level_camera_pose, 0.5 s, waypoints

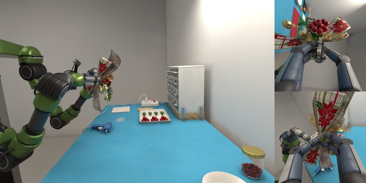R -197 47 714, 62 8 78, 73 31 -61, 3, tips 0 -9 142, 12 16 147, -12 7 144. L -215 49 763, 39 3 -92, 9 -100 1, 1, tips 0 8 144, 12 -9 146, -12 -9 146. Camera 364, -1 17 99, 100 6 0
R451512429562508578573531439003t500500500i500500500m500500500 L446512441539503408509400501001t500500500i500500500m500500500

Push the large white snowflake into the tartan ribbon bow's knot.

R451512429562508578573531439000t500514493i500481492m500491496 L446512441539503408509400501000t500470480i500525486m500526486
